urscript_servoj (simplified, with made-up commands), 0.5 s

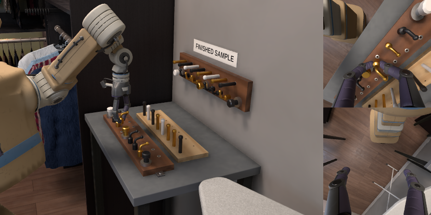R joints 161 5 -117 89 -77 67 75, 324 -123 1105, 0 0 -100, 0 100 0, 126, tips 0 -74 146, 0 74 147. L joints 138 6 77 136 59 35 36, 130 508 934, 1 -3 -100, -20 98 -3, 10, tips 0 12 144, 0 -14 145. Torso joints 382. Base. Camera 919 -323 1423, -55 75 -36, 81 59 1
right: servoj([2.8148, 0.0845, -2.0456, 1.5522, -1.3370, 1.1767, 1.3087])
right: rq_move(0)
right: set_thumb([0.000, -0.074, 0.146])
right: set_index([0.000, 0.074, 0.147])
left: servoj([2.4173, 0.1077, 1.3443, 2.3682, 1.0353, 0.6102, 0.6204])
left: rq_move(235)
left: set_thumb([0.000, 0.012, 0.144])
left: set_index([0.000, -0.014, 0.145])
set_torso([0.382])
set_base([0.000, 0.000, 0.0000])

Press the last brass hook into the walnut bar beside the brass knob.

right: servoj([2.8162, 0.0841, -2.0470, 1.5516, -1.3375, 1.1782, 1.3068])
left: servoj([2.3846, 0.1577, 1.4167, 2.3966, 1.0057, 0.5047, 0.6196])
left: rq_move(255)
left: set_thumb([0.000, -0.024, 0.119])
left: set_index([0.000, 0.037, 0.100])
set_base([0.000, 0.000, -0.0003])
